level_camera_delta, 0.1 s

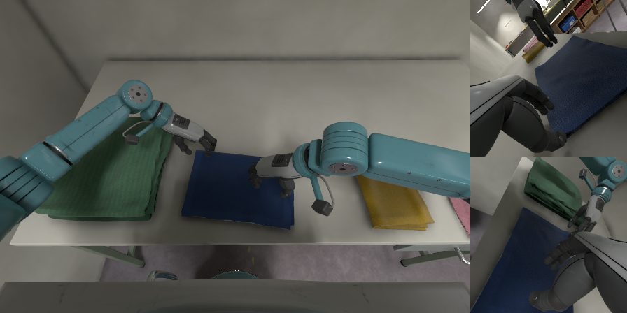R 87 488 222, 7 100 -4, -89 8 45, 51, tips 15 16 124, 21 81 125, 5 81 125. L -109 531 359, 11 99 -1, -99 11 10, 41, tips 16 -20 124, 21 -76 125, 4 -77 125. Base. Head 0 57. Camera 1375, 0 84 54, 100 0 0

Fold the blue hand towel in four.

R500500500500499500501t500498500i500499500m500500500 L500500500500501501502t500503500i500499500m500500500 B500500500
